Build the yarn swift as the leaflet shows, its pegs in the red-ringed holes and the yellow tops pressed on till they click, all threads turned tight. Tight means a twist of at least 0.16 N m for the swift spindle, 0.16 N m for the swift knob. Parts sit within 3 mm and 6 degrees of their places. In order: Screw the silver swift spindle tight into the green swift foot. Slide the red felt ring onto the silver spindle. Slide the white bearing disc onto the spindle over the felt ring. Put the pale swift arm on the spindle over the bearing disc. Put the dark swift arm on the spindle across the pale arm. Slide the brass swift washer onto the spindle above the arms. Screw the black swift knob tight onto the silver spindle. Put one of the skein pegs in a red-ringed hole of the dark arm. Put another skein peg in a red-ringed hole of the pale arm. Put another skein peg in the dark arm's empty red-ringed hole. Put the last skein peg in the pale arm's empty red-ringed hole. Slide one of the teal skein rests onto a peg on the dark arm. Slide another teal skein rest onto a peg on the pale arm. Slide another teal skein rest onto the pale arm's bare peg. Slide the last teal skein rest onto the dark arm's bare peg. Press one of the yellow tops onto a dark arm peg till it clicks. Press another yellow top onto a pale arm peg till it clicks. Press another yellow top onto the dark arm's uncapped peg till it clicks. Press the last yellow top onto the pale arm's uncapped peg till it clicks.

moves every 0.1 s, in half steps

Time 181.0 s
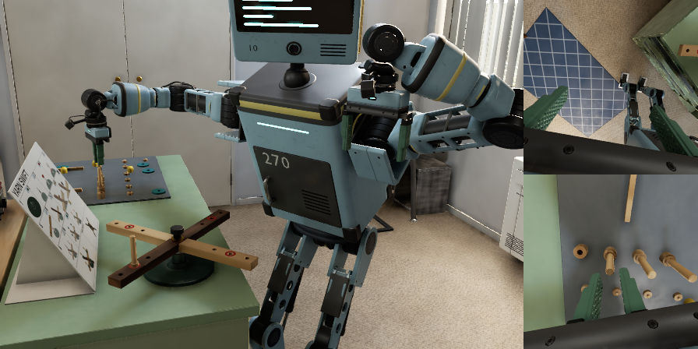C518 R363629677500600500443500582024e430576713 L556567500500600500423500564110e625548502

R498538498
R500546500
R500548500
R500542500e494510497
R498530500e498506498
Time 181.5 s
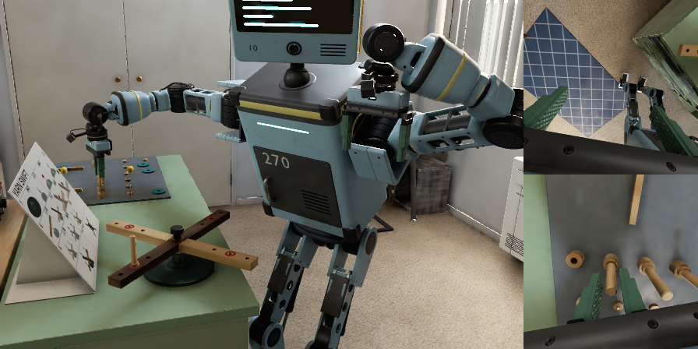C518 R363640677500600500442500582024e430577712 L556567500500600500423500564110e625548502

R498520498500500500476e496502497
R502512500
hold
hold
R500502500
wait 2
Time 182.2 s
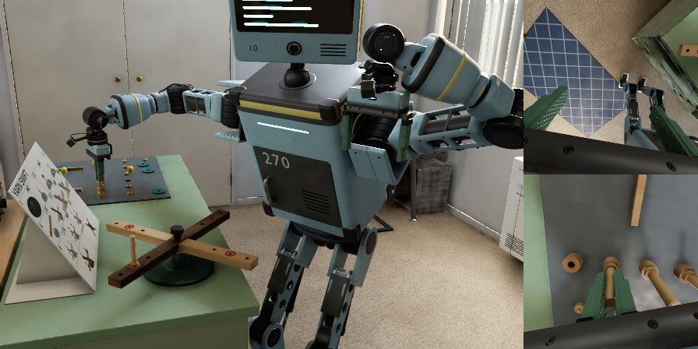C518 R362643677500600500442500582011e430577712 L556567500500600500423500564110e625548502

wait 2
R500494500
R500486500
R500476500
R502466500
R505454495
